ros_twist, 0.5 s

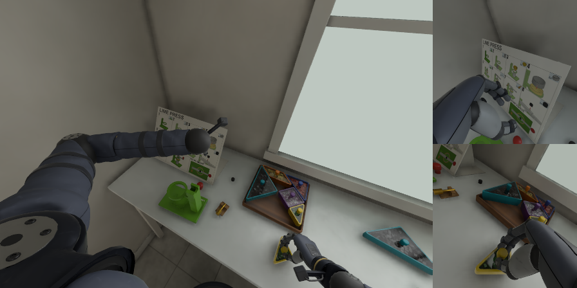R 365 -136 916, -3 30 -95, 97 26 5, 13, tips 16 33 124, 23 61 125, 7 60 125, -10 40 61, -21 39 55. L 527 266 1119, 30 -11 -95, -49 -87 -5, 34, tips 15 -22 125, 24 -71 126, 6 -71 125, -10 -40 66, -22 -39 60. Base. Camera 126 32 1595, 66 28 -69, 39 -92 0

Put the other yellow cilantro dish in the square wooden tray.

right_twist: {linear: {x: 0.000, y: 0.000, z: 0.063}, angular: {x: 0.00, y: 0.00, z: 0.00}}
right_gripper: {position: 0.000}
right_thumb: {thumb_x: 0.000, thumb_y: 0.000, thumb_z: 0.000}
right_index: {index_x: 0.000, index_y: 0.000, index_z: 0.000}
right_middle: {middle_x: 0.000, middle_y: 0.000, middle_z: 0.000}
right_ring: {ring_x: 0.000, ring_y: 0.002, ring_z: -0.008}
right_little: {little_x: -0.002, little_y: 0.002, little_z: -0.006}
left_twist: {linear: {x: 0.000, y: 0.000, z: 0.000}, angular: {x: 0.00, y: 0.00, z: 0.00}}
left_gripper: {position: 0.035}
left_thumb: {thumb_x: 0.000, thumb_y: 0.000, thumb_z: 0.000}
left_index: {index_x: 0.000, index_y: 0.000, index_z: 0.000}
left_middle: {middle_x: 0.000, middle_y: 0.000, middle_z: 0.000}
left_ring: {ring_x: 0.000, ring_y: 0.000, ring_z: 0.000}
left_little: {little_x: 0.000, little_y: 0.000, little_z: 0.000}
cmd_vel: {linear: {x: 0.000, y: 0.000}, angular: {z: 0.000}}
